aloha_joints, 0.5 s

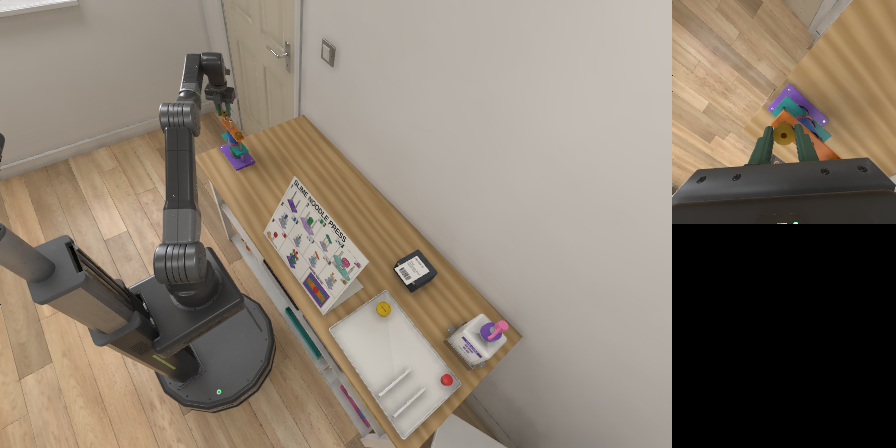R joints -59 71 16 0 93 -167, 501 616 974, 0 0 -100, 72 -70 0, 29. Torso joints 462. Base. Camera 73 -548 1928, 42 38 -83, 78 -61 11
[-1.035, 1.236, 0.283, 0.000, 1.619, -2.906, 0.26, 0.462, 0.000, 0.000, 0.000]

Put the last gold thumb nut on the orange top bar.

[-1.036, 1.234, 0.307, 0.000, 1.598, -2.905, 0.17, 0.462, 0.000, 0.000, 0.000]
